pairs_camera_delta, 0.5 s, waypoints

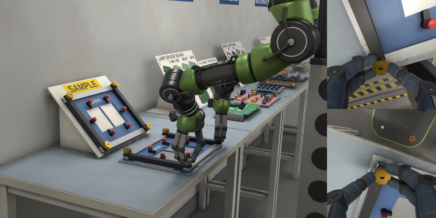R 195 95 1551, -4 98 20, -4 20 -98, 15, tips 0 -17 145, 12 15 146, -12 15 146. L 74 148 1306, -5 98 22, 78 -10 62, 15, tips 0 17 145, 12 -16 147, -12 -14 146. Base. Camera 468, 3 -98 -22

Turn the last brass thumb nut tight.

R: position x=+0 y=+0 z=-1 rotation rx=-4.4 ry=+70.4 rz=+17.2 grip=-14 thumb thumb_x=+0 thumb_y=+13 thumb_z=-5 index index_x=+0 index_y=-12 index_z=-4 middle middle_x=+0 middle_y=-10 middle_z=-3 | L: position x=+0 y=+0 z=-1 rotation rx=-2.3 ry=+70.3 rz=+18.8 grip=-14 thumb thumb_x=+0 thumb_y=-14 thumb_z=-6 index index_x=+0 index_y=+13 index_z=-5 middle middle_x=+0 middle_y=+10 middle_z=-4 | base forward=+0 left=+0 turn_left=+0.0
